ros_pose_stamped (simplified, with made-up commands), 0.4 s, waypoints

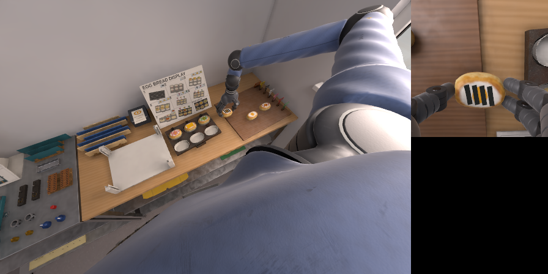R 595 -499 78, 0 0 -100, 14 99 0, 71, tips 0 -48 177, 15 46 178, -15 46 178. Base. Head -31 60. Camera 113 -44 857, 43 -25 -87, -51 -86 0
pose: {position: {x: 0.5949, y: -0.4991, z: 0.0778}, orientation: {x: 0.069, y: 0.998, z: -0.002, w: 0.001}}
gripper: {position: 0.0715}
thumb: {thumb_x: 0.0000, thumb_y: -0.0481, thumb_z: 0.1766}
index: {index_x: 0.0152, index_y: 0.0458, index_z: 0.1782}
middle: {middle_x: -0.0152, middle_y: 0.0460, middle_z: 0.1782}
base: {forward: 0.0000, left: 0.0000, turn_left: 0.000}
head: {pan: -0.535, tilt: 1.049}

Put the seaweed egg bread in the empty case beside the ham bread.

pose: {position: {x: 0.5816, y: -0.4063, z: 0.0935}, orientation: {x: 0.049, y: 0.999, z: -0.001, w: -0.002}}
gripper: {position: 0.0692}
thumb: {thumb_x: 0.0000, thumb_y: -0.0462, thumb_z: 0.1763}
index: {index_x: 0.0152, index_y: 0.0447, index_z: 0.1781}
middle: {middle_x: -0.0152, middle_y: 0.0450, middle_z: 0.1782}
